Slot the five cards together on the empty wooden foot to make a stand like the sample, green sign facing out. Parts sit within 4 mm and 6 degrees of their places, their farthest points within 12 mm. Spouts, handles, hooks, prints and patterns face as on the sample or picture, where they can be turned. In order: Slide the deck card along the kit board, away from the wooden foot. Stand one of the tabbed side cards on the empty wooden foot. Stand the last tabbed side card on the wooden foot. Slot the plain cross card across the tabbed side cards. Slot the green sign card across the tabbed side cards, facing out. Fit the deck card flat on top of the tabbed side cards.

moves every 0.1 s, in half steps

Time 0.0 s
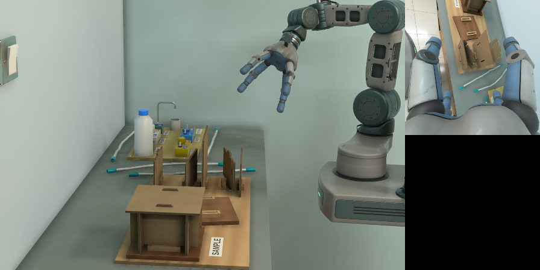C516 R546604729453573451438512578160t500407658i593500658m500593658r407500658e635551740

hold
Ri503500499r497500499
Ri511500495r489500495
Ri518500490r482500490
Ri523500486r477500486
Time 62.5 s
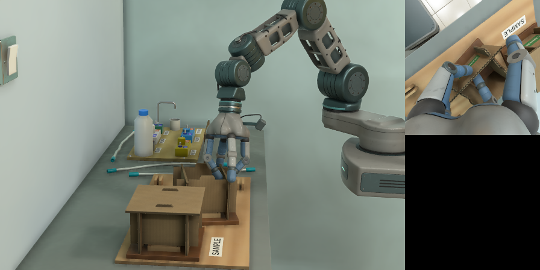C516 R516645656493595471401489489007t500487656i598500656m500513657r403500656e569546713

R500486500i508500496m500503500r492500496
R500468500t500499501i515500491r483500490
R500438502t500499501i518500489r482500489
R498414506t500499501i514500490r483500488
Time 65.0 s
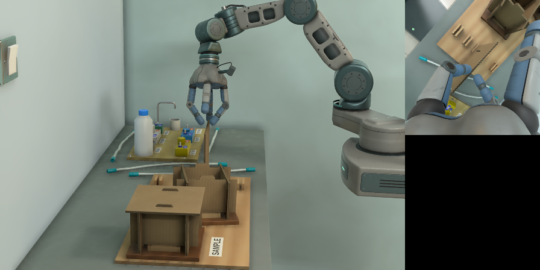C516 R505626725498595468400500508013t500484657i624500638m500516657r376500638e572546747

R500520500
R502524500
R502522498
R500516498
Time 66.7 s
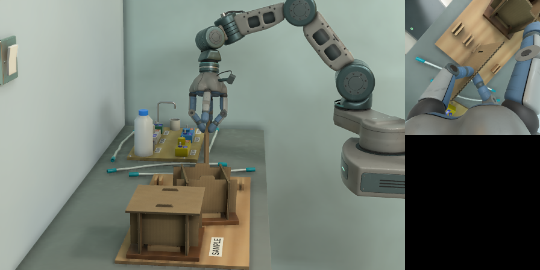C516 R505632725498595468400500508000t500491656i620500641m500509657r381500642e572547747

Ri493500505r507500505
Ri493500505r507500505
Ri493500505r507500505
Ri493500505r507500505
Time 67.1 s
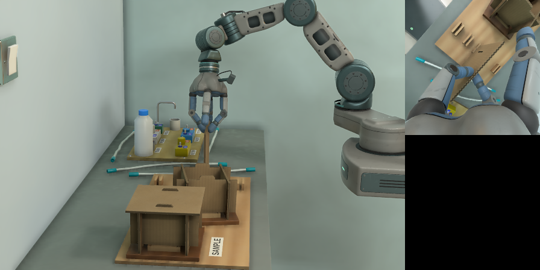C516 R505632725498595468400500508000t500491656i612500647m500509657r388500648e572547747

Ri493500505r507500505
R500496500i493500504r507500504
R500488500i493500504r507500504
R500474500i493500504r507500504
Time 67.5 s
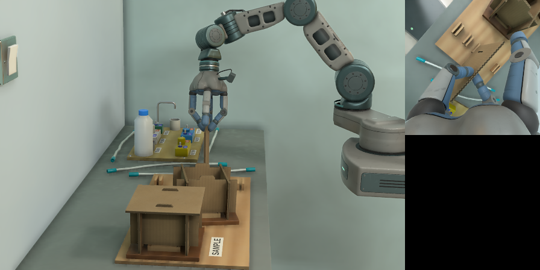C516 R505630725498595468400500508000t500491656i604500652m500509657r396500653e572547747

R500462500i493500504r507500504
R500460500
R500468500
R500482500
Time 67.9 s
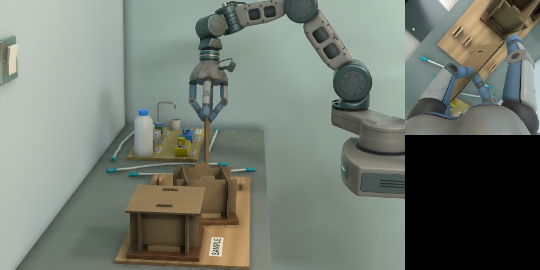C516 R505623725498595468400500508000t500491656i598500656m500509657r402500656e573545747

R500494500
R500498500
hold
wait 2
B494500500
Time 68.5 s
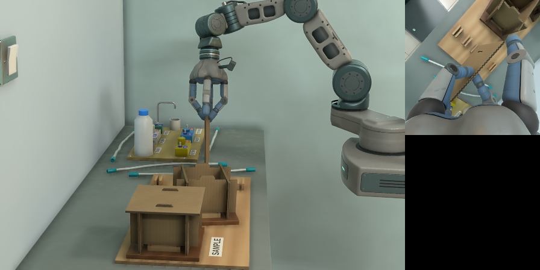C516 R505622725498595468400500508000t500491656i598500656m500509657r402500656e573545747

B484500500
B472500500
B461500500
B452500501
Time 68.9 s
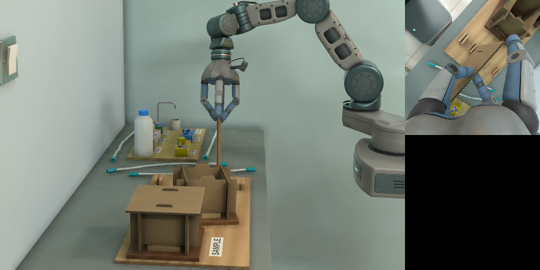C516 R516622723498595468400500508000t500491656i598500656m500509657r402500656e584545745

B446500501
B440500501
B436500501
B435500501
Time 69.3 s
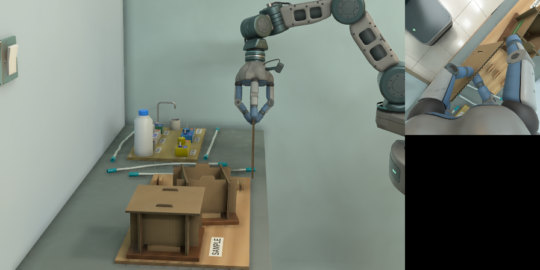C516 R542622719498595468400500507000t500491656i598500656m500509657r402500656e609545742

B437500501
B440500501
B445500500
B452500500
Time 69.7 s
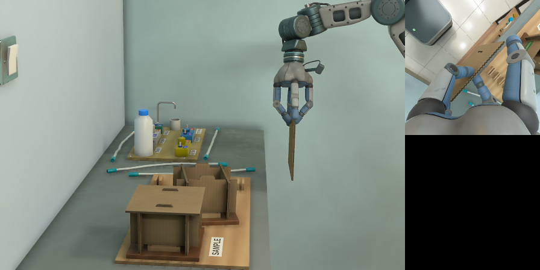C516 R569622715498595468400500507000t500491656i598500656m500509657r402500656e636545738

B461500500
B471500500
B483500500
B494500500
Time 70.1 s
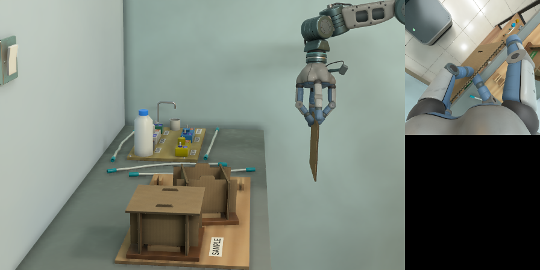C516 R582622713498595468400500507000t500491656i598500656m500509657r402500656e649545736

hold
hold
hold
hold
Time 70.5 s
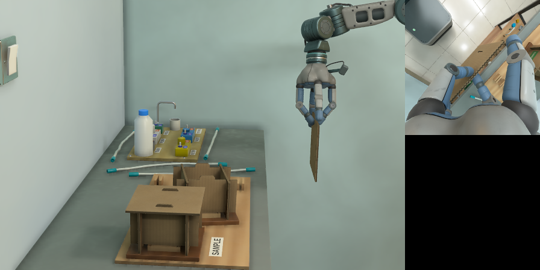C516 R582622713498595468400500507000t500491656i598500656m500509657r402500656e649545736

hold
R498502498498498510500
R498504496496496522500
R498508494492494542500
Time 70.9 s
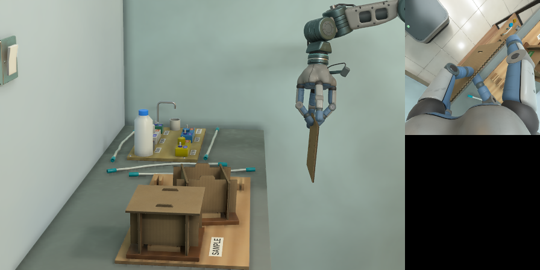C516 R581623713492594466400493506000t500491656i598500656m500509657r402500656e653544737

R494512490491492560500
R492514488489490572500
R488516486489488578500
R480518480489488580500
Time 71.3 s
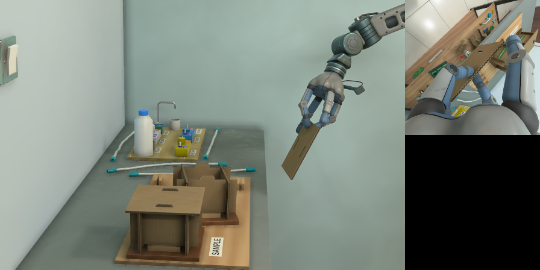C516 R578625710453577457414448501000t500491656i598500656m500509657r402500656e670541738

R472520472489490578500t500520487i499500500m500468475
R454520456493494578500
R437522443495498576500
R425524431499502566500
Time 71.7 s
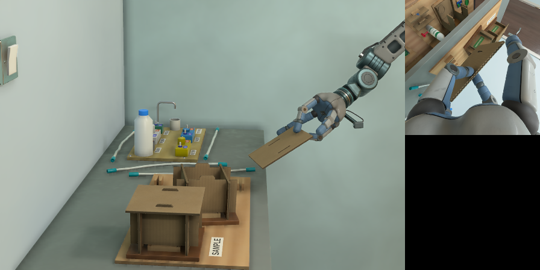C516 R568629701423540450454411500000t500491656i597500656m500508657r402500656e662550739

R417522425503506558500
R413520419502506550500
R415520419500506544500
R419520423500506536500
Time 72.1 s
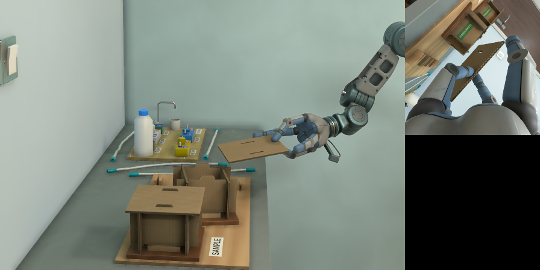C516 R550632685412510454489401499000t500491656i597500656m500508657r402500656e643569730

R421520425500504526500
R423518427498502516500
R423518429498502508500
R425516431498502504500
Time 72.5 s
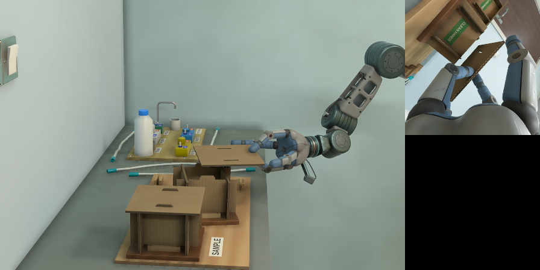C516 R534636670411498455503400500000t500491656i597500656m500508657r402500656e628580717

R429516435498502504500e457530436
R446514451e476528450
R466508468
R482504484498502500500
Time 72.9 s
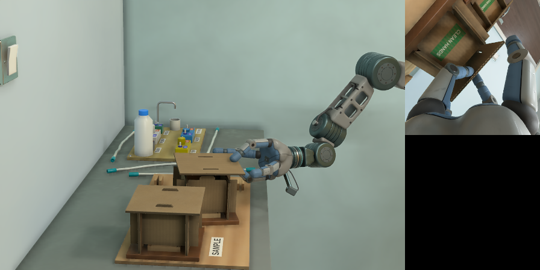C516 R522638660411495455505400500000t500491656i597500656m500508657r402500656e622586708

hold
hold
hold
R500500496500502496500
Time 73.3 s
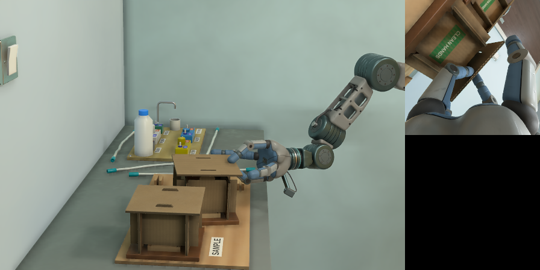C516 R521639659410495456505400501000t500491656i597500656m500508657r402500656e621586707

R500502494502502494500
R500504494502502494500
R498508498
R498508498500502498500
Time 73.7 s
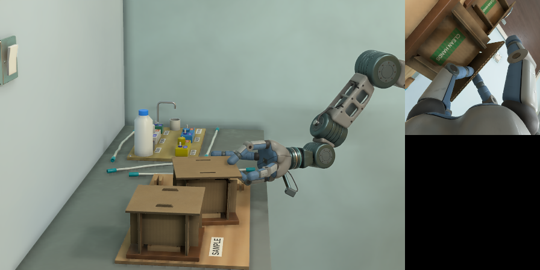C516 R521639658410499457501400500000t500491656i597500656m500508657r402500656e620584704

R498508500
R500506500
hold
R500502502
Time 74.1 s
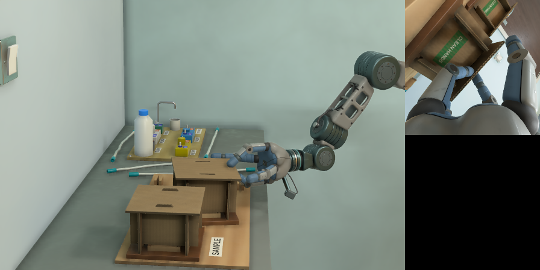C516 R521641658409499458501400500000t500491656i597500656m500508657r402500656e620584703

R500502504
R500502506
R500502506
R500502504
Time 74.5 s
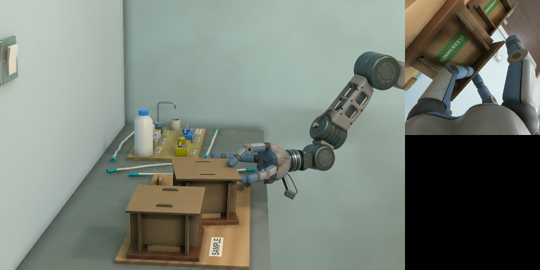C516 R521641659409499458501400500000t500491656i597500656m500508657r402500656e620585704

R500502504
hold
R500502502
R500504498
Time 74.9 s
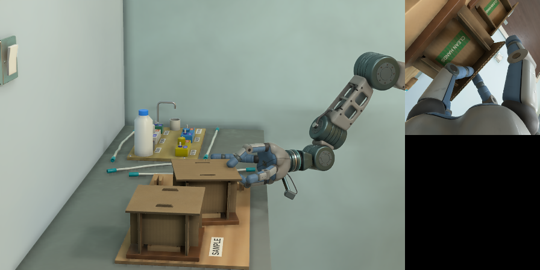C516 R521641659409499458501400500000t500491656i597500656m500508657r402500656e620585705

R500504496
R500504496
R500504496
hold
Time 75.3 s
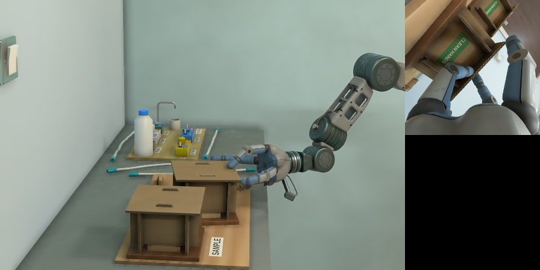C516 R521642659409499458501400500000t500491656i597500656m500508657r402500656e620586704

hold
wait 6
Rt500511494m500482489
Rt500501500m500501500
Rt500498500m500502500
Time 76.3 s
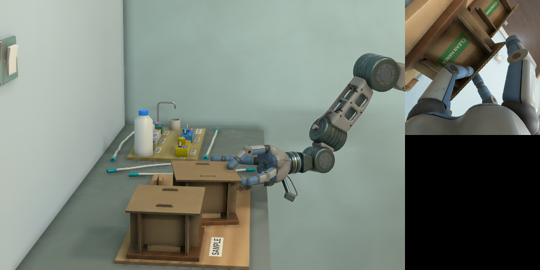C516 R521642658409499458501400500000t500490657i597500656m500509657r402500656e619586704

R500500498t500496500m500504500
Rt500489500i508500496m500510500r492500496
Rt500479500i515500492m500525499r485500491
Rt500478500i515500491m500527500r482500488
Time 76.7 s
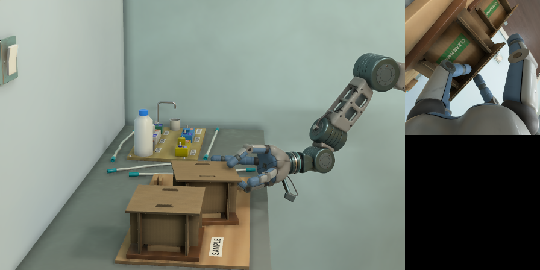C516 R521642658409499458501400500022t500479657i603500653m500520657r396500653e619586703

Rt500482500i514500490m500520500r483500488
Ri514500490m500509500r488500491
Rr492500494
Ri507500495m500501500r495500496
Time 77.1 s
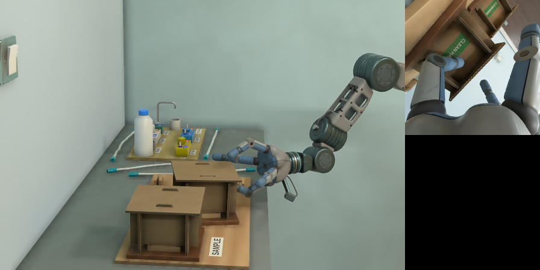C516 R521642658409499458501400500059t500461657i621500641m500539657r379500641e619586703

Ri503500497
hold
Rr499500499
Ri501500499
hold
R508500504
R520498510
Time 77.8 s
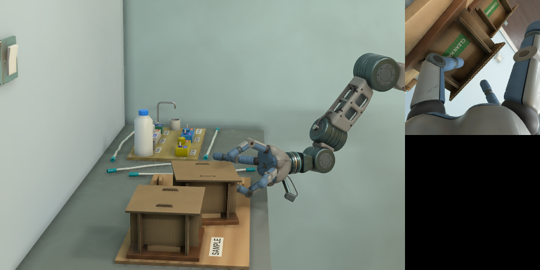C516 R521643658409499458501400500059t500461657i624500638m500539657r376500638e620585704

R530490514502500494500
R534476518506502484500
R526454510512506468500
R506428502520512450500
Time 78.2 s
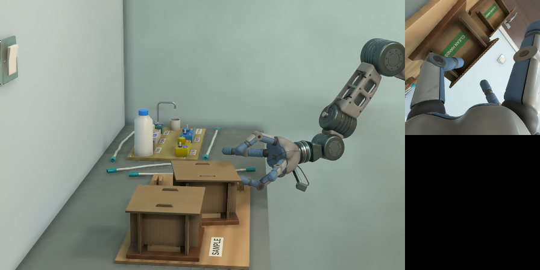C516 R528638661409511459489401496060t500461657i624500638m500539657r376500638e625572704

R476422492521514444500
R440436485520514448500
R412462475516510458500
R398482465512508472500
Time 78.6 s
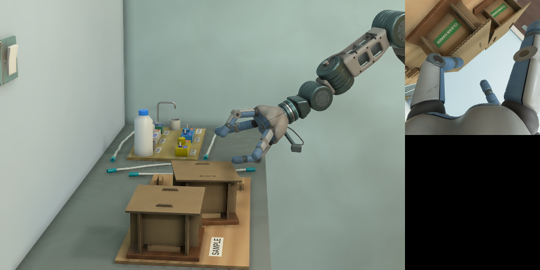C516 R517626658417547471455412486060t500461657i624500638m500540657r376500638e628556700

R402498465508506482500
R410502469506504488500
R434508479504502492500
R468516490
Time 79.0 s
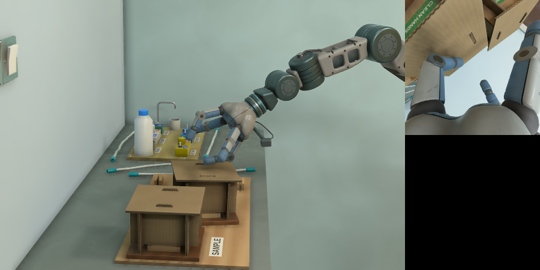C516 R499627652422558475445418483060t500461657i624500638m500540657r376500638e614565691

R492520498
R500518502
R502520500
R504520502
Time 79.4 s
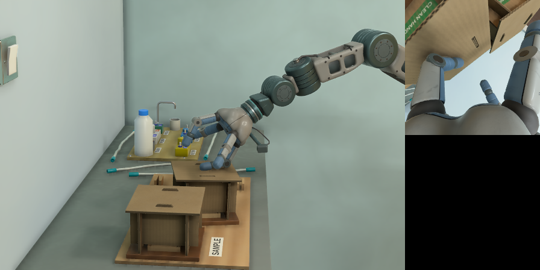C516 R498630652422557476445418483058t500462656i624500638m500540657r376500638e613568690

R506522502t500498501
R506528502t500496502
R506526500t500493502
Rt500490503
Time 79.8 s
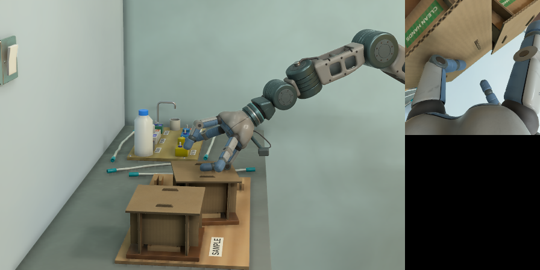C516 R499632652421557476446418483052t500468656i624500638m500540657r376500638e613568690

Rt500488503
Rt500486503
Rt500485503
Rt500484503
R498510498t500482503
R498496498t500481503
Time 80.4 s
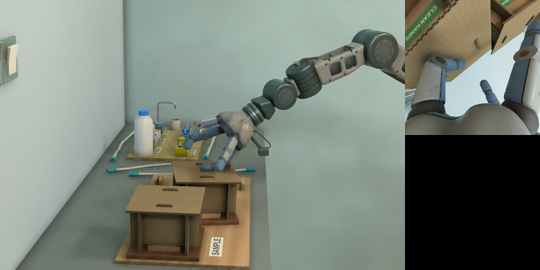C516 R499632652422557476445418483055t500465656i624500638m500540657r376500638e613568690

R500474500t500482503
R510458506t500485503
R540456526
R570464543t500507499e560444547
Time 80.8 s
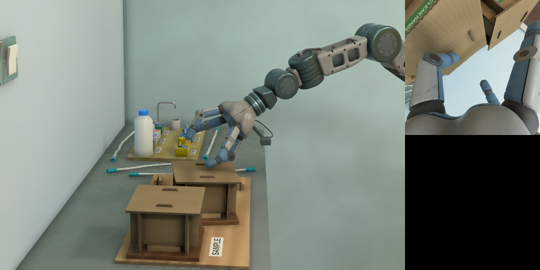C516 R502625654422557476445418483073t500447660i624500638m500540657r376500638e617562692

R588472555t500512498e573444557
R593478557t500511498
R588484551t500506499
R578486545
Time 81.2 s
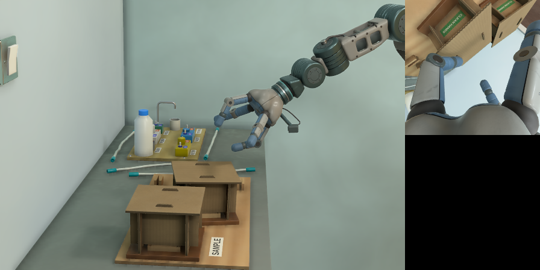C516 R520620665421557476446418483061t500459658i624500638m500540657r376500638e632551703

R556488533
R534492522
R516498510
hold
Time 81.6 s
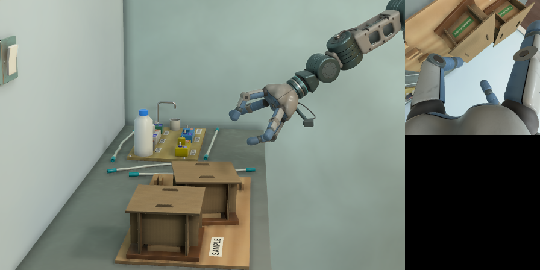C516 R529618671422557476445418483060t500460658i624500638m500540657r376500638e640546708

hold
hold
hold
R486502492
R468506484500502500500
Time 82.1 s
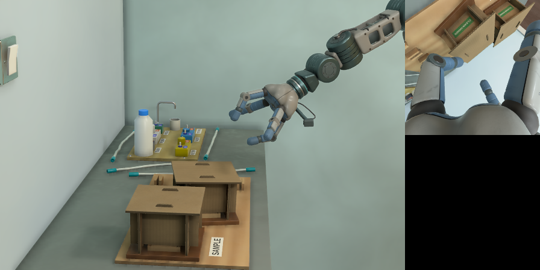C516 R528618670422557476445418483060t500460658i624500638m500540657r376500638e639547708

R440512469
R416514457500504500500
R400516449500506500500
R394516447
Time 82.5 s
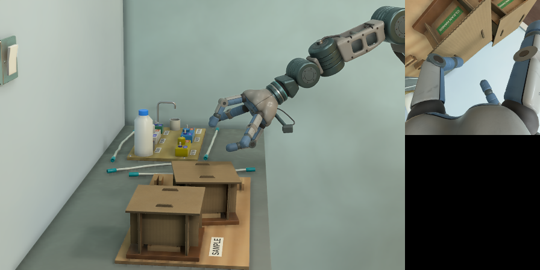C516 R512621662422558478444418485060t500460658i624500638m500540657r376500638e626555699

R392516447500506502500
R396518449500506502500
R414522455
R434526469500504502500
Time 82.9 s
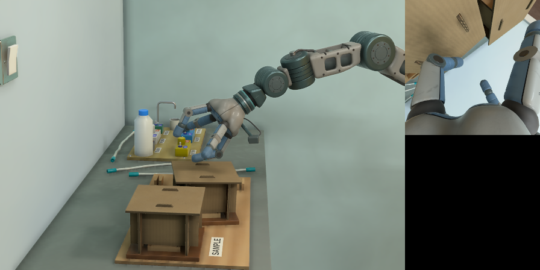C516 R491625651421558480444419486060t500460658i624500638m500540657r376500638e609571686

R464524486
R486520494
R498516500
R502516500
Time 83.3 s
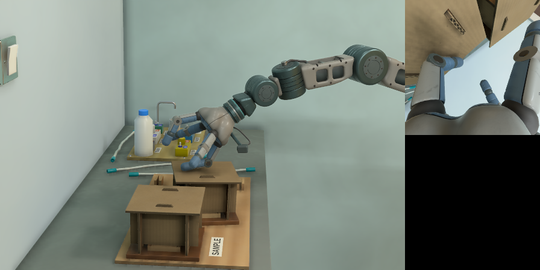C516 R486629650420557481444418487060t500460658i624500638m500540657r376500638e605577682

R504520500
R506522502
R506526502
R504528502t500494501
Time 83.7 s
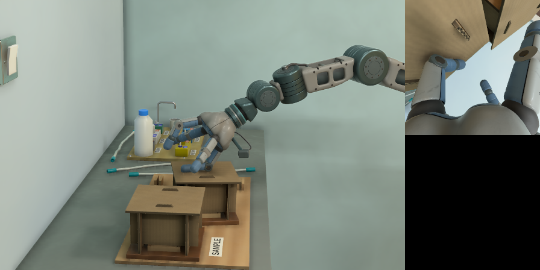C516 R487632650420557481445418487053t500467656i624500638m500540657r376500638e606578683

R504526502t500491502
Rt500489502
Rt500487503
Rt500485503
Rt500484503
R502526500500500498500t500483503
